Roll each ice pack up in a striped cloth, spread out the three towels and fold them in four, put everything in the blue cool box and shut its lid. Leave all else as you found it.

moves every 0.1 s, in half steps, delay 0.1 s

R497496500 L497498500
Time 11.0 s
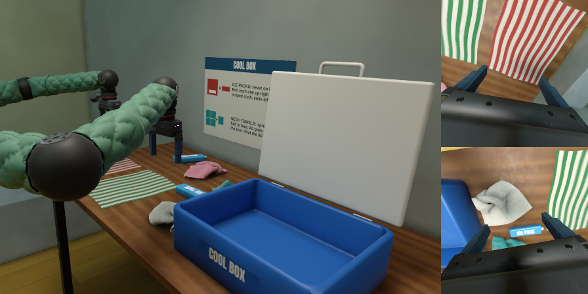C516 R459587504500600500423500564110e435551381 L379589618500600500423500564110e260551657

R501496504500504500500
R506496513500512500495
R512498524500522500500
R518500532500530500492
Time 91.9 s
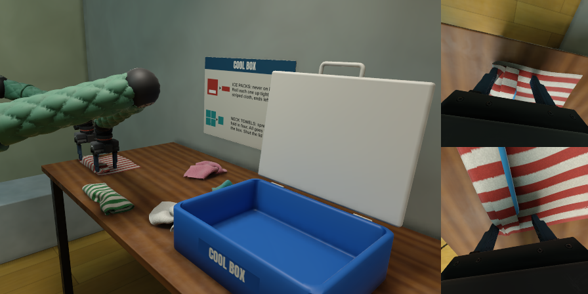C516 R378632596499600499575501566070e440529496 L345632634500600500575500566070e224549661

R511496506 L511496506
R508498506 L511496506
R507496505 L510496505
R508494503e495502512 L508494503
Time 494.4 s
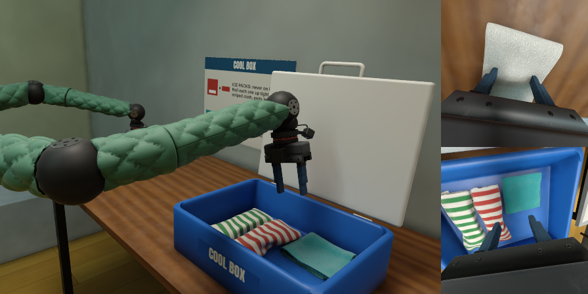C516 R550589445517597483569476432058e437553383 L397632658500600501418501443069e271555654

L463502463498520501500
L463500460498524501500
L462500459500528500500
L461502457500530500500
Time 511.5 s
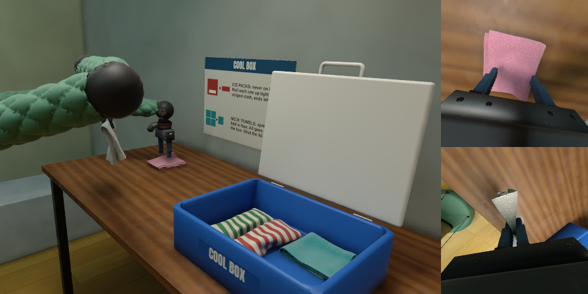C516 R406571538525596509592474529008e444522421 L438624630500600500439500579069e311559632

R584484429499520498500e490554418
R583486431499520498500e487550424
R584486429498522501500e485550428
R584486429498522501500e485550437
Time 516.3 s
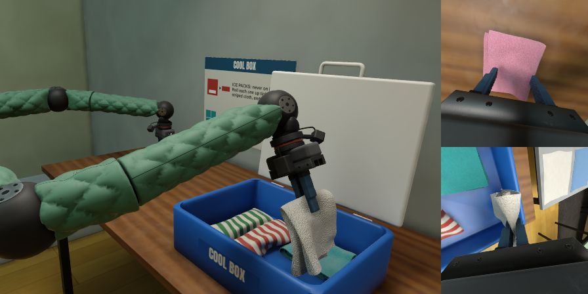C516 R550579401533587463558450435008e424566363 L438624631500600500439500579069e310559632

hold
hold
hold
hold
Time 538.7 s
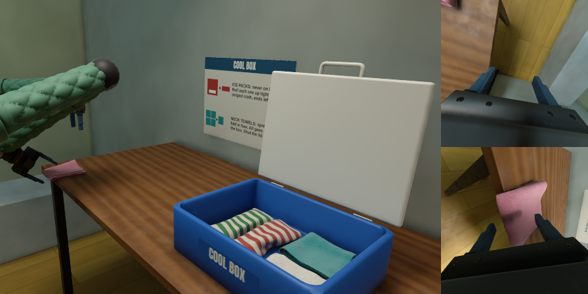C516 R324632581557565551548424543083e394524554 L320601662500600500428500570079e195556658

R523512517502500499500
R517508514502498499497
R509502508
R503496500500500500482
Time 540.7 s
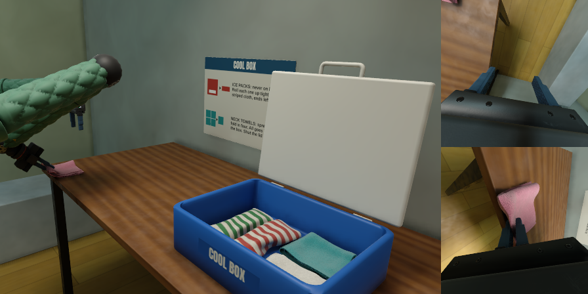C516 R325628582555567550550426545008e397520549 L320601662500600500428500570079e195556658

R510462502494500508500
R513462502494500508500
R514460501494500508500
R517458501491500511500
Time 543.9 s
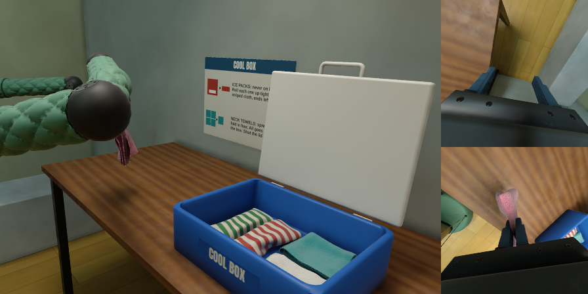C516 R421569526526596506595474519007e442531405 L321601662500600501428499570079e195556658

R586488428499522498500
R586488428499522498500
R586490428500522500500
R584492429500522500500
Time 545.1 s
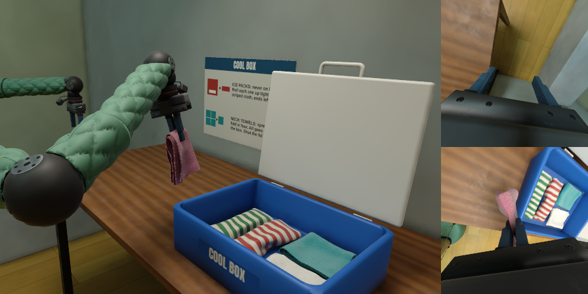C516 R476566481528596492593471476007e430558372 L321601662500600501428499570079e195556658

R583496428498520494500
R583496428498520494500
R583496428498522494500
R580498431499522493500
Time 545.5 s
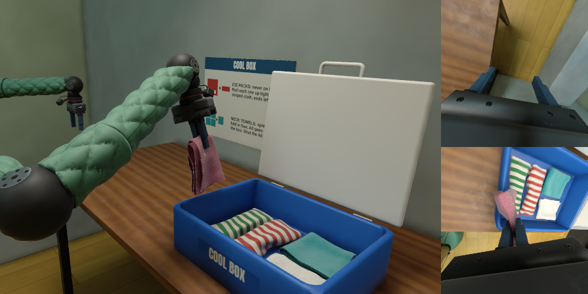C516 R494567465528595487587469462007e427562368 L321601662500600501428499570079e195556658

R580498431499522493500
R579496432498520494500
R578496435496520493500
R575498437496520493500
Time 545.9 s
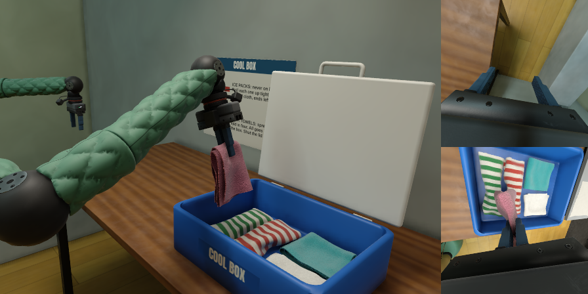C516 R511567450528594481580466450007e426564366 L321601662500600501428499570079e195556658

R573496437496520493500
R568498438496516493500
R564500439496510493500
R560502438496508493500
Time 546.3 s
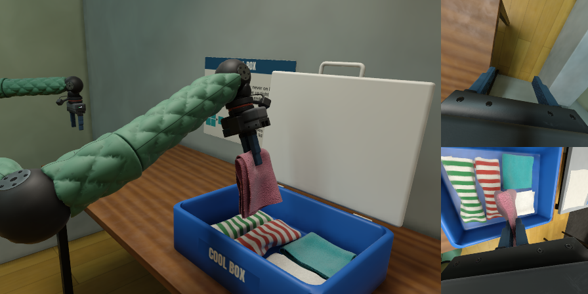C516 R527568437529592475572462442007e427563367 L321601662500600501428499570079e195556658

R556504436496508493500
R555508432493508492500
R550510433493508492500
R547512435495508494500
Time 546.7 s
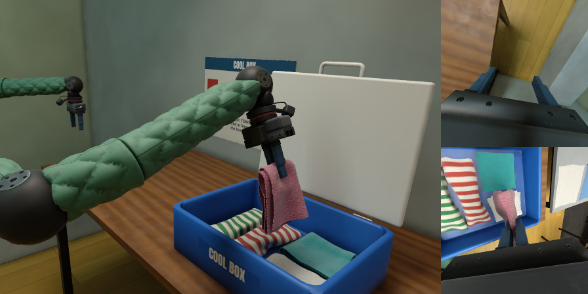C516 R539571422531590470567457439007e427563367 L321601662500600501428499570079e195556658

R544510435496510493500
R543512434495510491500
R540512433493508492500
R529510448495506494500
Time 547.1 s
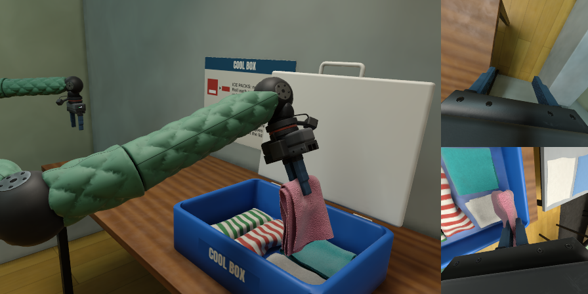C516 R549574408532588465561453436007e426564367 L321601662500600501428499570079e195556658

R520506465
R508500482499502496500
hold
hold
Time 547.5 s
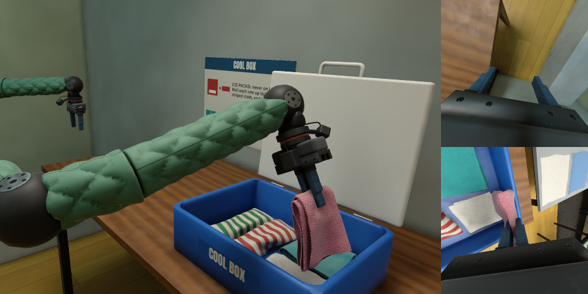C516 R553576401533587463558450436007e426564366 L321601662500600501428499570079e194556658

hold
hold
hold
hold
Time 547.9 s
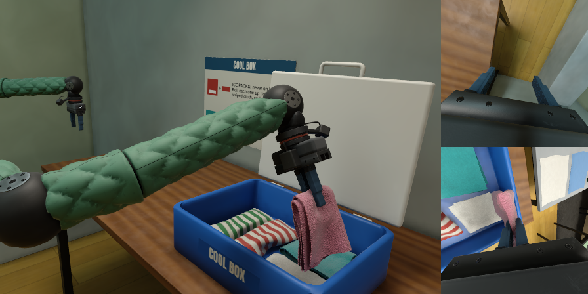C516 R553576401534587463558450436007e426564366 L321601662500600501428499570079e195556658

R496492501
hold
R497494503
hold
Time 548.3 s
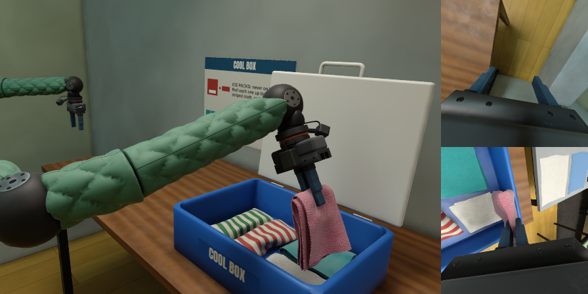C516 R553576401534587463558450436007e426564366 L321601662500600501428499570079e195556658

hold
hold
hold
hold
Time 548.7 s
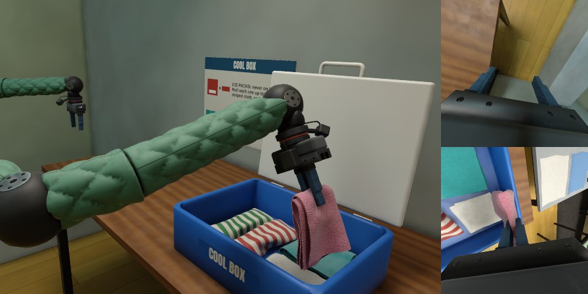C516 R553576402534587463558450436007e426564366 L321601662500600501428499570079e195556658

hold
R499504496
R502516493500502500500
R504530489
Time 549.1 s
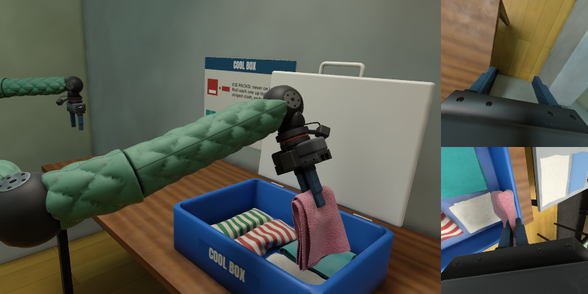C516 R553577401534587463558450436007e426564366 L321601662500600501428499570079e195556658

R504538489
R502538490
R500534494
R499532498
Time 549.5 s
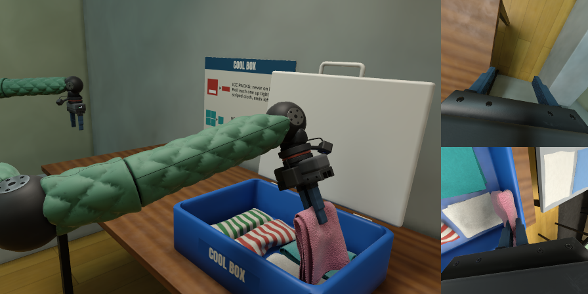C516 R555586399533587463558450436007e425565365 L321601662500600501428499570079e195556658

R497530500
R494528502
R493526504
R488520508
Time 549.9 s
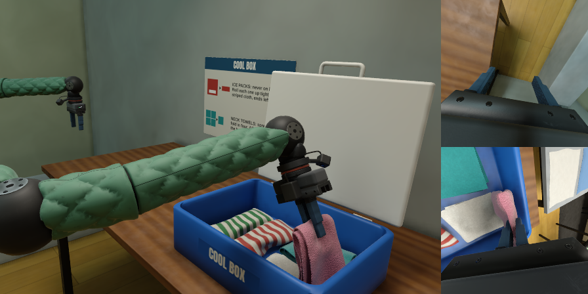C516 R555593400533587463558450436007e424566364 L321601662500600501428499570079e194556658

R485516513
R480512520
R477512522
R477512522
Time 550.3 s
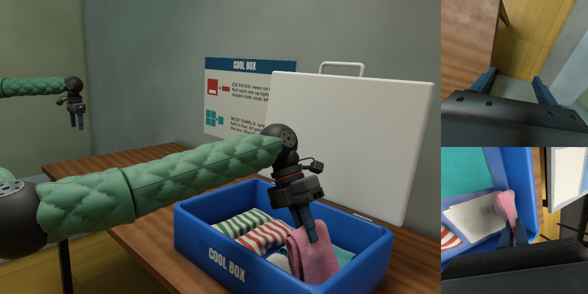C516 R552598403533587463558450436007e423566363 L321601662500600501428499570079e194556658

R480514520
R480516520
R480516517
R480516517
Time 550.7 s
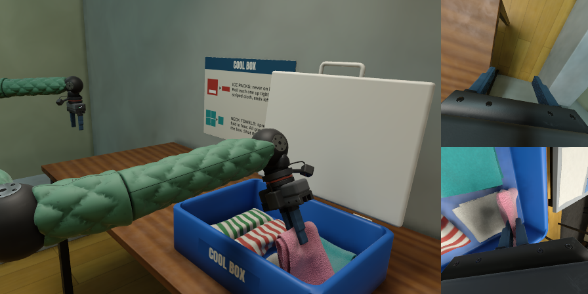C516 R548602407533587463558450436007e422567361 L321601662500600501428499570079e195556658

R480516517
R483516517
R483516514
R483518514
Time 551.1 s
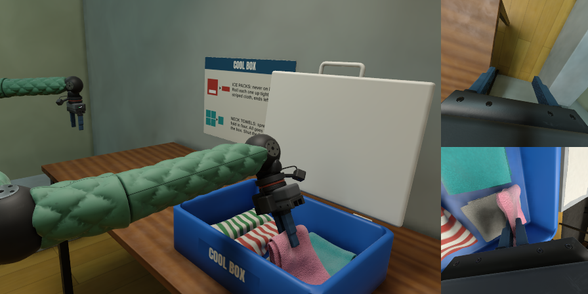C516 R545606411533587463558450436007e421567360 L321601662500600501428499570079e195556658

R483518514
R485518513
R486516512
R488514510
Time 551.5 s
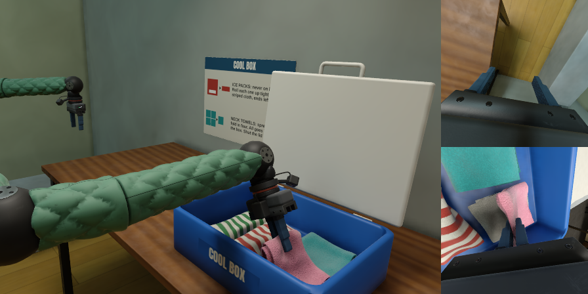C516 R542611414533587463558450436007e421568360 L321601662500600501428499570079e195556658

R488516510
R489516509
R489516509
R491514508
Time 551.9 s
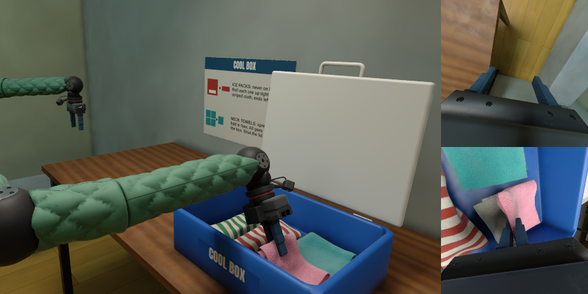C516 R540615416533587463558450436007e420568359 L321601662500600501428499570079e195556658

R492512507
R493508504
R493504504
R496500501
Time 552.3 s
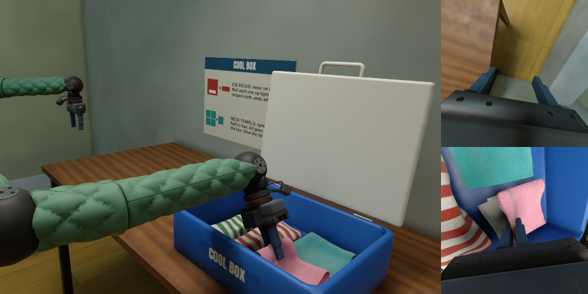C516 R539618417533587463558450436007e420568359 L321601662500600501428499570079e195556658

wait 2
R497496500
R497496500500500500510
R497496500500500500507
R497494500499500498528
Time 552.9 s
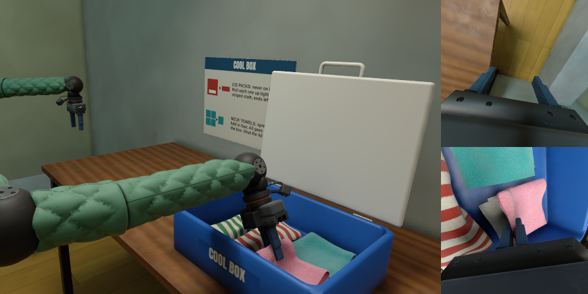C516 R539619417533587463558450436007e420568359 L321601662500600501428499570079e195556658

R496492501
R496490501500500500524
R494488505
R491486508502500499504
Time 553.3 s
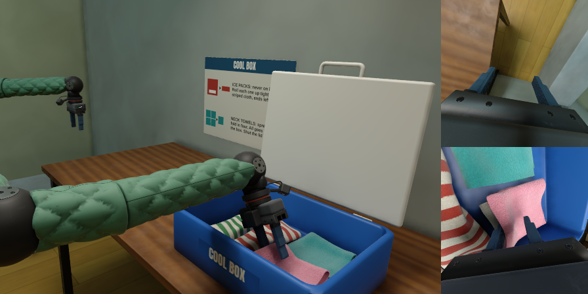C516 R538618417533587463558450436039e420568359 L321601662500600501428499570079e195556658

R489484509e506506510
R489480509
R488476510
R486474512503500503504
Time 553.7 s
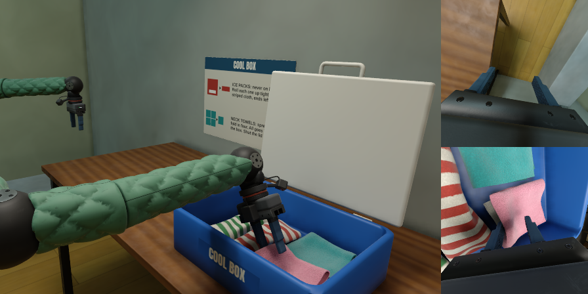C516 R537615420534587463558450436043e420569359 L321601662500600501428499570079e195557658

R485470510504500505500
R486466512504500505500
R486462512504500505500
R489460512507500505503
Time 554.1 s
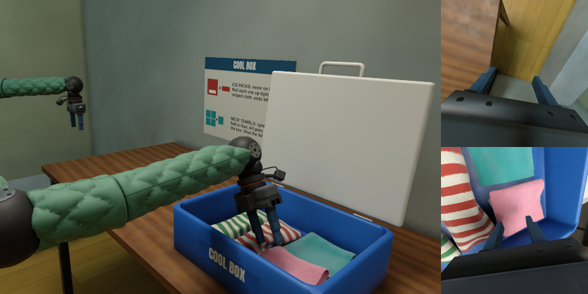C516 R534609422531589465559453434047e420568359 L321601662500600501428499570079e195557658

R492460512508500506500
R498458513511498509500
R502456517510496512500
R504454520509496511505
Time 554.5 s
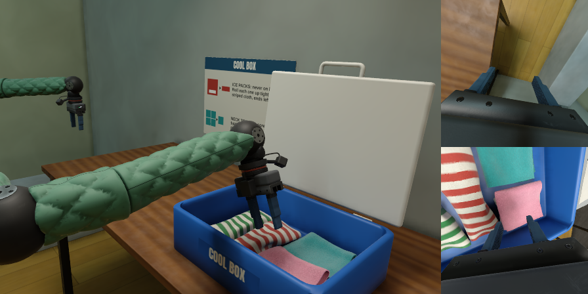C516 R534601425526592472563461432050e421568360 L321601662500600501428499570079e195557658

R509450526511498509500
R513450531512498511500
R517446535512496511500
R520444538512496511504
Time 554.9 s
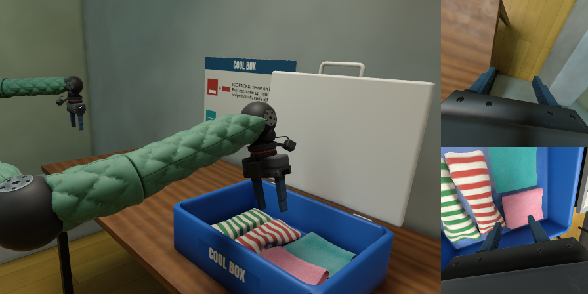C516 R536592431519596480567472431055e426565366 L321601662500600501428499570079e195557658

R524442540511496509500e538470559
R524442540511496509500e538464562
R520448535509498508500
R514460525505498506500
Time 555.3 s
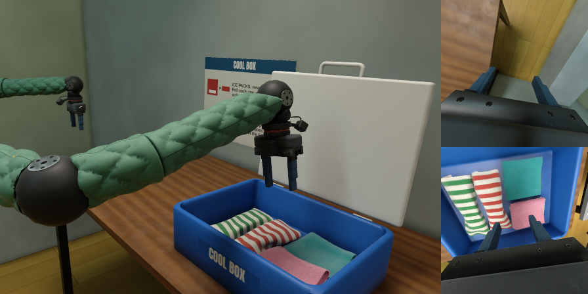C516 R542581439512599488571483431059e433560376 L321601662500600501428499570079e195556658

R506478513503498503500
hold
hold
hold
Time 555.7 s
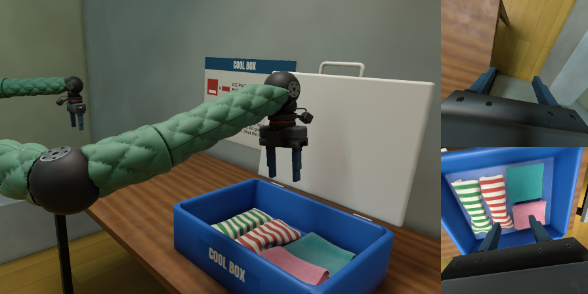C516 R544577442510599490571486431059e435557381 L321601662500600501428499570079e195556658

R497488500502494496500
R498476501502488493500
R500462500504480489500
R500454503504474486497
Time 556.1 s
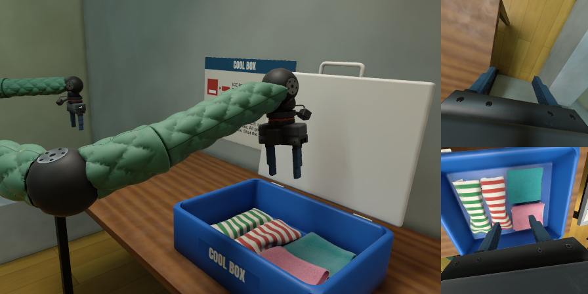C516 R544575442514599492575484436059e435557380 L321601662500600501428499570079e194556658

R500452503504472483500
R501452504504472483500
R503450503505472485500
R503448503507470483500
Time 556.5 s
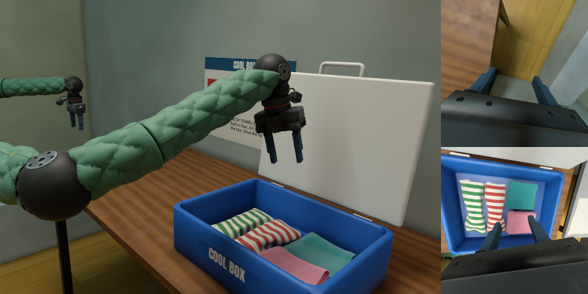C516 R545565442526597499584477451056e433558377 L321601662500600501428499570079e194556658

R500446503507470483500
R498448504505470485496
R500446506505470485500
R500448503505472485500
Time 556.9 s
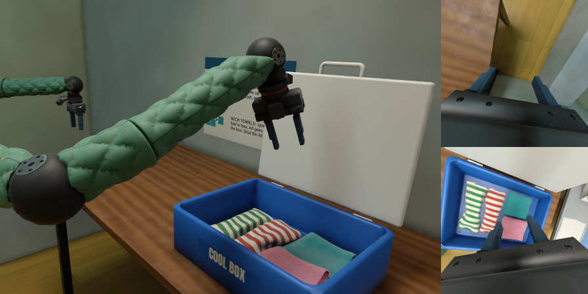C516 R545555443536593510590469470052e431558374 L321601662500600501428499570079e195556658

R500448503507472483500
R500444503506472482497
R500444506503472482500
R501442507503474482500
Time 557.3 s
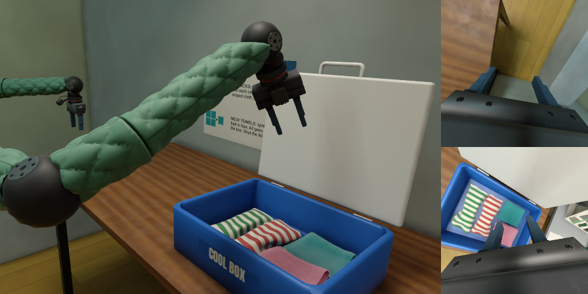C516 R546544444543587522590459487049e430559372 L321601662500600501428499570079e195556658

R505438509501474480500
R508432509502476477496
R512430514500476476500
R516430515500476476500
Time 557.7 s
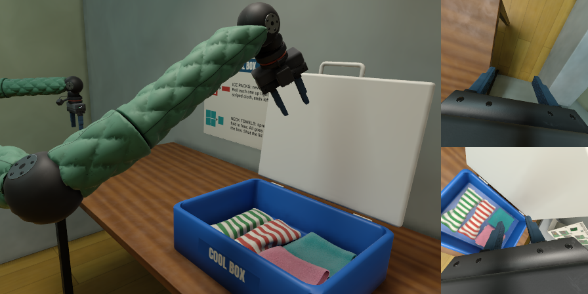C516 R548532446551580531584446503045e430557373 L321601662500600501428499570079e195556658

R519428518499476477500
R520428523499476477496e514470528
R521432524500476476500
R522434523502476475500
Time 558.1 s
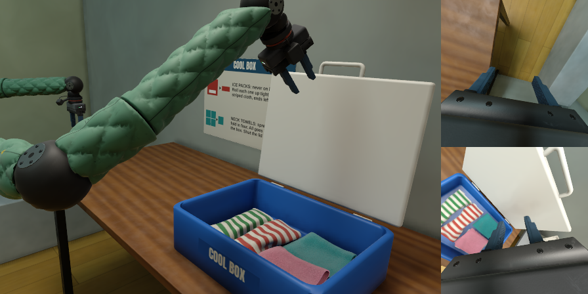C516 R553518450557572541572433518041e433553377 L321601662500600501428499570079e195556658

R525446526500476476500
R525454526499476477497
R525462526500480479500
R524472524500486482500
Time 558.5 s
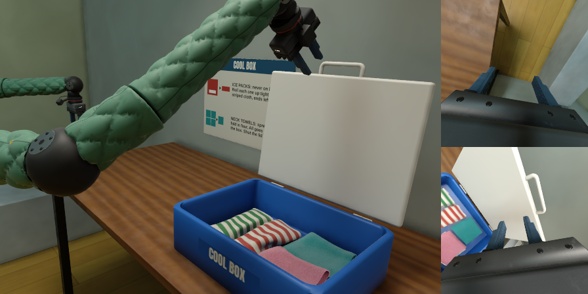C516 R559507456560562551556422529038e435549381 L321601662500600501428499570079e195556658

R525478526500490484500
R526478530501494489500
R530482532502496490500
R536484535501496489497
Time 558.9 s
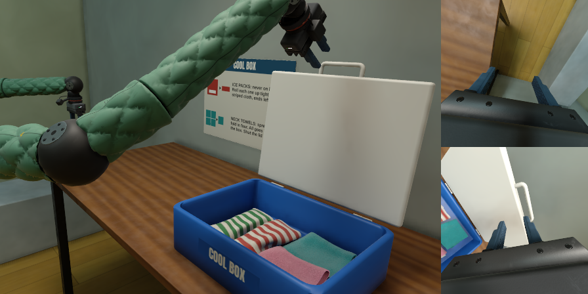C516 R565504461562556555546417532038e437546386 L321601662500600501428499570079e194556658

R536486535499496490500
R536486535501498492500
R529490530501498492500
R521494524
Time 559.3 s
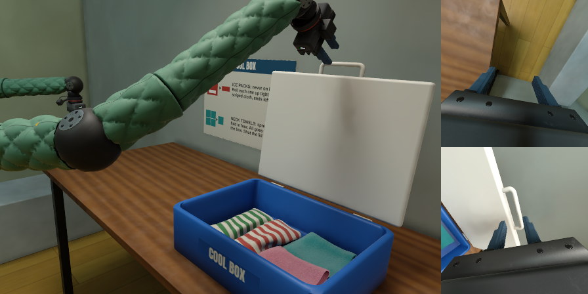C516 R574502469564552557539414533035e441543395 L321601662500600501428499570079e194556658

R508494509502500496500
R500494503500500497500
hold
hold
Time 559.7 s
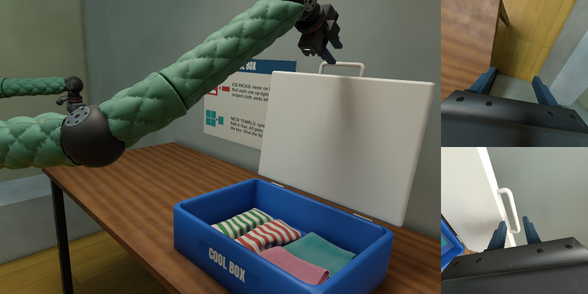C516 R576502471565550558537413534035e442542398 L321601662500600501428499570079e194556658

hold
hold
R498498504500500500497
R504500507500500500493
R508502512
